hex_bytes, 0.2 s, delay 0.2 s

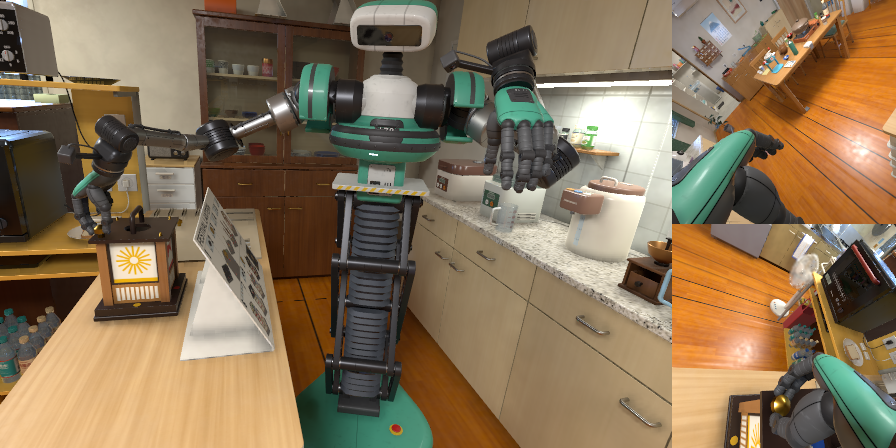R -509 303 791, 16 99 -3, -93 16 32, 20, tips 14 29 124, 24 63 125, 6 64 125, -10 43 56, -22 42 51. L 263 98 587, 0 100 0, 10 0 99, 96, tips 15 12 123, 21 -106 124, 4 -106 125, -13 -107 122, -28 -104 102. Base. Camera 1367, 2 32 95, 100 -6 0

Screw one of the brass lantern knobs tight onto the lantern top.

7F67FB802801804813F27800800800800800800800800800800800800800800800800800800800800800000800800800800800800800800800800800800800800800800800800
